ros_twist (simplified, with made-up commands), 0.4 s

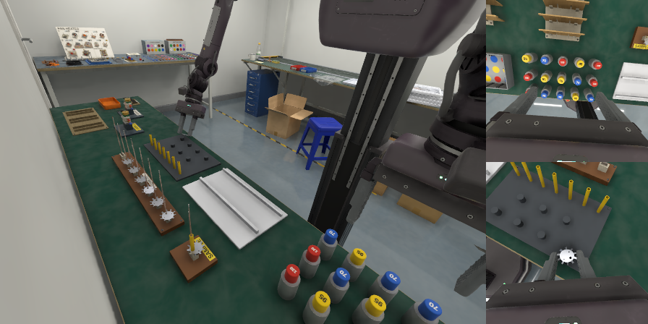R 296 -533 26, 48 24 -84, 53 -85 6, 35. L 406 238 216, 0 0 -100, 0 -100 0, 110. Base. Camera 673 229 430, -57 -61 -54, -75 65 6

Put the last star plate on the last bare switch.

right_twist: {linear: {x: 0.010, y: 0.005, z: 0.039}, angular: {x: -0.22, y: 0.42, z: 0.03}}
right_gripper: {position: 0.024}
left_twist: {linear: {x: 0.000, y: 0.000, z: 0.000}, angular: {x: 0.00, y: 0.00, z: 0.00}}
left_gripper: {position: 0.110}
cmd_vel: {linear: {x: 0.000, y: 0.000}, angular: {z: 0.000}}
